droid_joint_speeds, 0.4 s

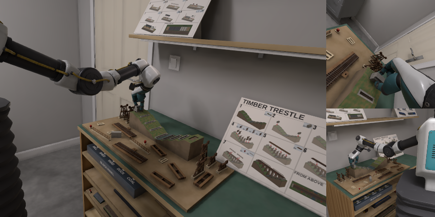R joints 56 19 46 46 -83 -81, 650 -331 121, 21 -8 -97, 41 91 2, 6, tips 17 32 124, 17 61 125, 6 45 63, -10 43 56, -22 42 51. Torso joints 410. Base. Camera -244 -770 462, 90 30 -32, 35 -93 9

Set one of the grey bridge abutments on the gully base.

[-0.14, 0.00, 0.24, -0.02, 0.06, 0.11, 1.00, 0.000, 0.000, 0.000, 0.000, 0.000, 0.000, 0.000, 0.000, 0.000, 0.000, 0.000, 0.000, 0.000, 0.000, 0.000, 0.000, 0.000, 0.000, 0.000]
